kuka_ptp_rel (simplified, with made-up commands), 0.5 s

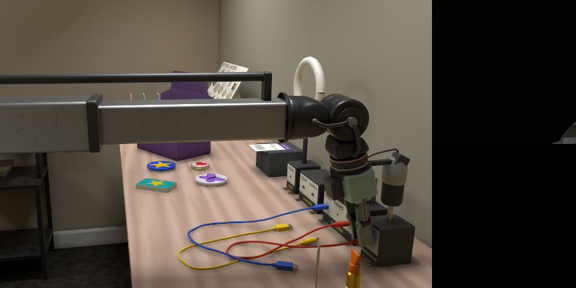R joints 5 90 250 272 1 -76 -5, 1087 -84 52, 26 0 -97, 0 -100 0, 10. Torso joints 574. Base. Camera 656 -770 408, 22 95 -24, 98 -22 1

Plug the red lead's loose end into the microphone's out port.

PTP_REL {A1 0.03, A2 0.01, A3 0.1, A4 0.0, A5 0.09, A6 -0.27, A7 -0.42}
GRIP(24.7)
